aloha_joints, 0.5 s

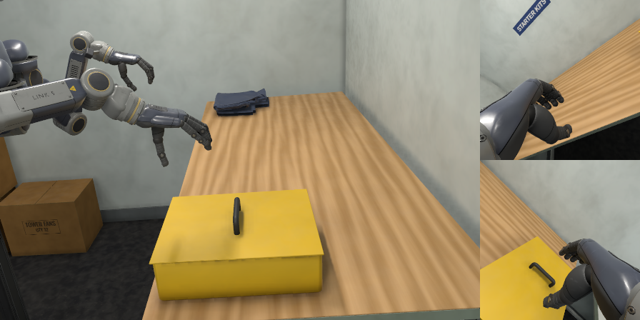R joints 98 101 -83 123 67 -48 47, 450 -354 290, 28 -3 -96, 96 -11 28, 87, tips 15 -4 124, 21 98 126, 4 97 125, -12 98 122, -28 97 106. L joints 61 52 -29 123 60 -99 5, 448 285 330, 32 -8 -94, -91 24 -34, 46, tips 15 -16 124, 21 -77 126, 4 -78 126, -13 -78 121, -28 -80 109. Torso joints 588. Base. Camera 278 -1286 639, 28 88 -38, 94 -34 -8
[1.064, 0.913, -0.514, 2.140, 1.049, -1.732, 0.081, 0.48, 0.015, -0.016, 0.124, 0.021, -0.077, 0.126, 0.004, -0.078, 0.126, -0.013, -0.078, 0.121, -0.028, -0.080, 0.109, 1.704, 1.758, -1.445, 2.152, 1.170, -0.834, 0.818, 0.90, 0.015, -0.004, 0.124, 0.021, 0.098, 0.126, 0.004, 0.097, 0.125, -0.012, 0.098, 0.122, -0.028, 0.097, 0.106, 0.588, 0.000, 0.000, 0.000]

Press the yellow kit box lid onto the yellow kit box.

[1.063, 0.911, -0.516, 2.139, 1.046, -1.730, 0.079, 0.48, 0.015, -0.016, 0.124, 0.021, -0.076, 0.125, 0.004, -0.078, 0.125, -0.013, -0.078, 0.122, -0.028, -0.080, 0.109, 1.854, 1.735, -1.379, 2.310, 1.157, -0.808, 0.833, 0.94, 0.015, -0.006, 0.124, 0.021, 0.099, 0.126, 0.004, 0.099, 0.125, -0.012, 0.100, 0.122, -0.028, 0.100, 0.105, 0.589, 0.000, 0.000, 0.000]
